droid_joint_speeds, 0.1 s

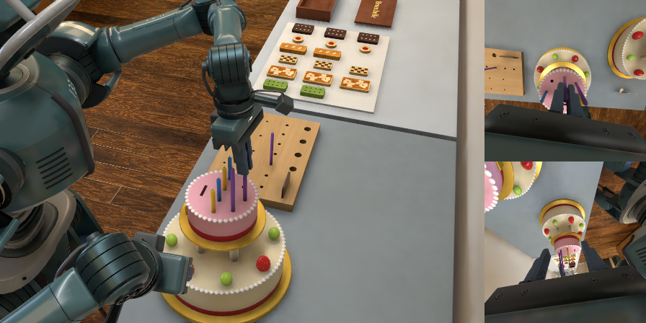R joints 89 73 -64 112 -53 86 -45, 379 -228 1193, 0 62 -79, -100 0 0, 60. L joints 108 23 -86 97 -79 95 -118, 444 41 1170, 13 -3 -99, -22 -97 0, 7. Torso joints 458. Base. Camera 586 -682 1822, -15 74 -66, 98 20 0

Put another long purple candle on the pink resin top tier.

[0.00, 0.00, 0.00, 0.00, 0.00, 0.00, 0.00, 0.46, -0.04, 0.01, -0.02, 0.03, -0.04, -0.03, 0.02, 0.96, 0.000, 0.000, 0.000, 0.00]
